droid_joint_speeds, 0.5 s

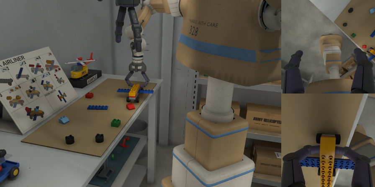R joints 69 97 -114 126 -50 -23 -35, 139 -481 842, 1 -1 -100, -82 58 -1, 25, tips 0 -22 129, 0 19 129. L joints 143 -13 -133 71 -51 65 -92, 407 45 1196, 0 0 -100, 0 -100 0, 126, tips 0 75 146, 0 -74 147. Torso joints 568. Base. Camera 684 723 1326, -40 -84 -36, -91 42 0

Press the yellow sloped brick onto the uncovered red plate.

[0.04, 0.08, 0.11, 0.10, -0.17, 0.04, 0.06, 0.64, 0.000, -0.045, 0.012, 0.000, 0.061, 0.018, 0.00, 0.00, 0.00, 0.00, 0.00, 0.00, 0.00, 0.00, 0.000, 0.000, 0.000, 0.000, 0.000, 0.000, 0.000, 0.000, 0.000, 0.000]
